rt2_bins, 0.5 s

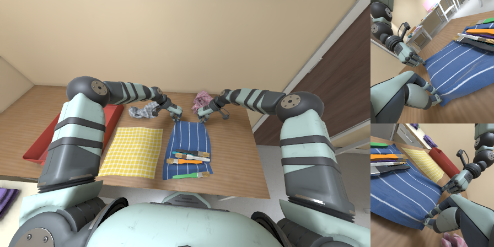R 550 -54 58, -9 0 -100, -2 100 0, 0, tips 13 32 105, 15 42 105, 5 38 52, -8 36 47. L 549 93 57, -10 -1 -100, -10 99 0, 0, tips 14 -30 105, 15 -42 105, 5 -38 53, -9 -37 47. Base. Head 5 55. Camera 128 7 640, 57 5 -82, 9 -100 0

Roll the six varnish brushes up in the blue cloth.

0 141 129 113 127 138 128 254 128 128 128 128 128 128 128 128 128 128 128 128 141 128 112 128 139 128 254 128 128 128 128 128 128 128 128 128 128 128 128 128 128 128 128 128
